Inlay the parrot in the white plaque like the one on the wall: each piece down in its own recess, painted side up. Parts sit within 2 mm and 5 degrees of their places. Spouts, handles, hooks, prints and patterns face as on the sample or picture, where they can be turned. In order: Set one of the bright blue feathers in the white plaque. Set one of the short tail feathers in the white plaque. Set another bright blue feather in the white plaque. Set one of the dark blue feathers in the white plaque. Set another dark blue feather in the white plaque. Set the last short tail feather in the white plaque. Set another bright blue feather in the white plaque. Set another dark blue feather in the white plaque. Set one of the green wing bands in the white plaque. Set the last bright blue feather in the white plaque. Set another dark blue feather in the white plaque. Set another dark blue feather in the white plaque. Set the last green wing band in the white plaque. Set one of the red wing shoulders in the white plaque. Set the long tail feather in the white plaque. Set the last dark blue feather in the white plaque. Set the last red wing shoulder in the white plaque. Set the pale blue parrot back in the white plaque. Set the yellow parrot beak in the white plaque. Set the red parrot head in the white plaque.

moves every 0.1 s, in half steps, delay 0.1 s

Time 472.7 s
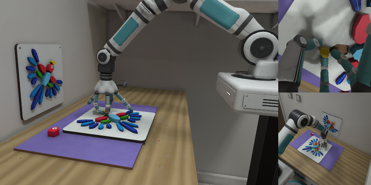C513 R468578485500600501467501406029t500478647i612463629m513518647r486519647l387464629e540447461

R496498500r502499499
R496498500
R496498500r501500500
hold
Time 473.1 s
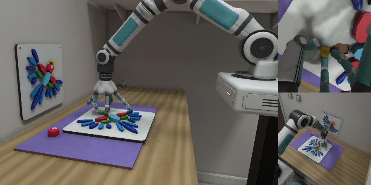C513 R467578484500600501467501406029t500478647i612463629m513518647r487518646l387464629e539447461

R502498501
hold
hold
R502492501
R502484501
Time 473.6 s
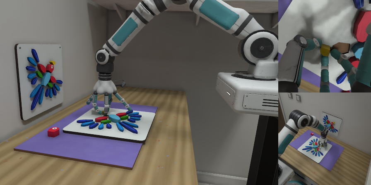C513 R466578484500600501467501406029t500478647i612463629m513518647r487519647l387464629e539447461

R499476497499504502500
R494474489499510502500t500498500m501501500r499501500
R483478470500526500500t500495500m503504500r497503500
R470484451500544500500t500493500m504506500r496505500
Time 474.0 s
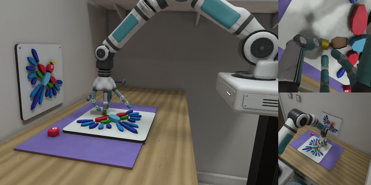C513 R465574483500600500462500408030t500477647i612463629m513518647r487519647l387464629e540445460

R455492431498562499500t500495500
R445496415498576499500m502503500
R440498406500582500500
R438498405500584500500
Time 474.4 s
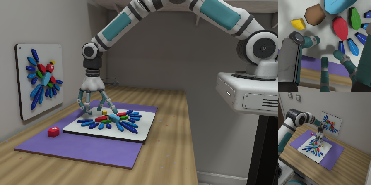C513 R454572466500600500422500437042t500471647i612463629m517524647r483523647l387464629e536449453

R438498405499586502500
R438498405499586502500
R440498406499586502500
R444500412499582502500
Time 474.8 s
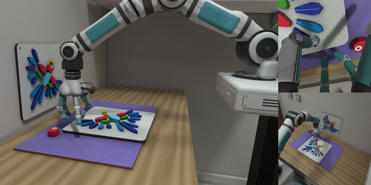C513 R440572445500600500400500496042t500471647i612463629m517524647r483524647l387464629e530458443

R453504425499568502500
R463508441499552502500
R478508466499534502500
R491506485498516499500
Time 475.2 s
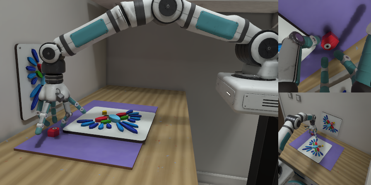C513 R430574430500600501409500542043t500471647i612463629m517524647r483524647l387464629e524470435

R499502497498506499500
R502500501499502502500
hold
hold
